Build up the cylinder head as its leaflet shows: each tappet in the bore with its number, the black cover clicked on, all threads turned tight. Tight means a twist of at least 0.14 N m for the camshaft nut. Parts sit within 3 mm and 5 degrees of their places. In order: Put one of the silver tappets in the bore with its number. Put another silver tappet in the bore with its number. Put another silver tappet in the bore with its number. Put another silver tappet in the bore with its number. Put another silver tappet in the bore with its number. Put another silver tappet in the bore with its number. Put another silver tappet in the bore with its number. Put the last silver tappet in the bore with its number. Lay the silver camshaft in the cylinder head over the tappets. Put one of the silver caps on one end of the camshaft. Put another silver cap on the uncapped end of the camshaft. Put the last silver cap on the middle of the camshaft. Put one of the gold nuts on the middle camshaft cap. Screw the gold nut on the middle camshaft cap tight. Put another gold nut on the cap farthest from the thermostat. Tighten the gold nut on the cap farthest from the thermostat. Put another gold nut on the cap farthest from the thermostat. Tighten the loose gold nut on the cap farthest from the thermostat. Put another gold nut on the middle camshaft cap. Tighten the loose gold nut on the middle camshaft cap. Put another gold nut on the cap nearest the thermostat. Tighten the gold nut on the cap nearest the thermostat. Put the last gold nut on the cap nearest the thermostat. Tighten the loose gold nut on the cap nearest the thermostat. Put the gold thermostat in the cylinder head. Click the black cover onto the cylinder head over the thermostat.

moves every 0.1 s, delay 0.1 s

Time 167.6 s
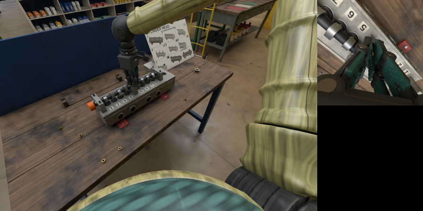C547 R466596381500600500450500413006e574493354

R500499500500556500500e483474482
R500499500500556500500
R500499500500556501500e480473479
R500499500500556500500
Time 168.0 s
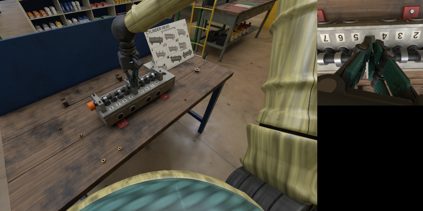C547 R466596381500600500405500470006e568484347

R500499500500556500500e474473476
R500499500500556500500
R500499500500556500500e469475473
R500499500500556500500
